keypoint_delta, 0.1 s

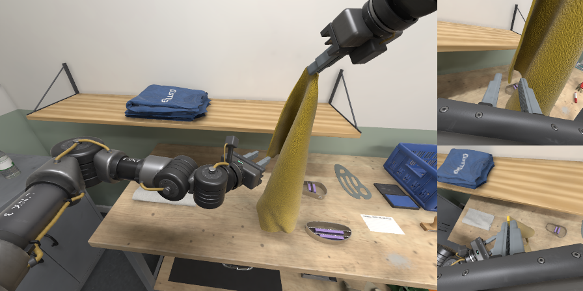R 211 80 413, -26 69 67, 93 0 36, 3. L 126 331 417, 70 17 70, 71 0 -71, 30. Base. Head 6 34. Camera 832, 0 57 82, 100 0 0

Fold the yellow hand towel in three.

R500500500504500501495500498 L508503509500500500500500500 B500500500
